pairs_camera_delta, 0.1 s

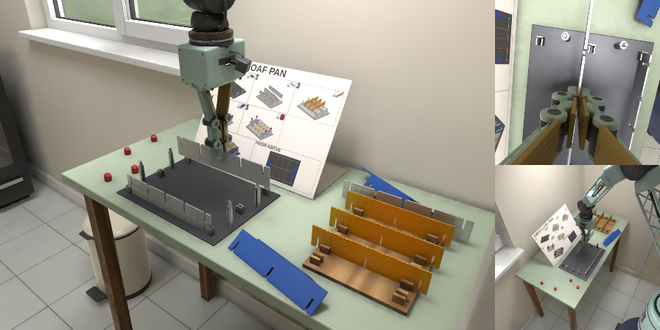R -65 -35 918, 3 88 47, -62 39 -68, 2. Base. Camera 542, -1 -88 -47

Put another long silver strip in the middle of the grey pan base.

position x=-41 y=-4 z=+18 rotation rx=+0.2 ry=-0.5 rz=+0.8 grip=-2 | base forward=+0 left=+0 turn_left=+0.0
